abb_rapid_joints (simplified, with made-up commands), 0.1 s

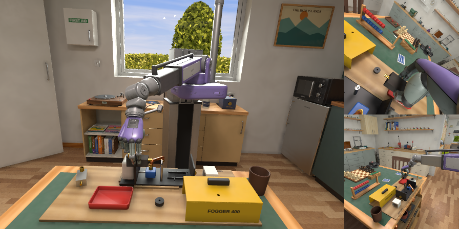R joints 43 80 165 23 -49 -38, 624 -450 443, 0 2 -100, 96 -27 0, 28, tips 15 25 122, 23 68 123, 7 68 123, -8 29 64, -17 31 57. Torso joints 706. Base. Camera 1175 -511 758, -92 29 -28, 29 96 5
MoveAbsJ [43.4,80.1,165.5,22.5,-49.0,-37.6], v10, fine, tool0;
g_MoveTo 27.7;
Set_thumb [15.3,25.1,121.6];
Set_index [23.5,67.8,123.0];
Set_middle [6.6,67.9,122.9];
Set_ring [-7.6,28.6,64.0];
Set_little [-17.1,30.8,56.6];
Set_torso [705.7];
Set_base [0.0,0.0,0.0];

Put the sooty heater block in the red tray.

MoveAbsJ [45.6,78.9,209.4,24.3,-48.8,-40.8], v1500, fine, tool0;
g_MoveTo 13.2;
Set_thumb [19.3,60.9,105.0];
Set_index [21.4,48.1,117.6];
Set_middle [5.4,48.1,114.8];
Set_ring [-7.7,28.8,62.9];
Set_little [-16.7,30.9,57.3];
Set_base [-0.1,0.0,0.0];
